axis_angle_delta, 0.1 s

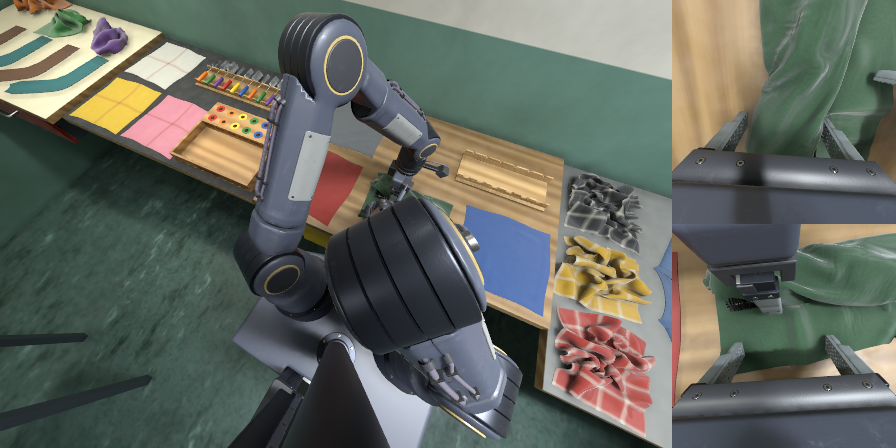R 358 41 836, 46 3 -89, 6 -100 0, 105. L 461 56 836, 0 0 -100, -100 -6 -1, 92. Base. Head 30 66. Camera 23 30 1463, 35 20 -91, 50 -87 0

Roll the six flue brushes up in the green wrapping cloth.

right position: -0.1 0.0 -0.4; rotation: -0.37 0.93 0.06 0.4; gripper: 10.5
left position: 0.3 0.0 0.0; rotation: -0.56 0.83 0.04 0.3; gripper: 9.0
base: 0.0 0.0 0.0
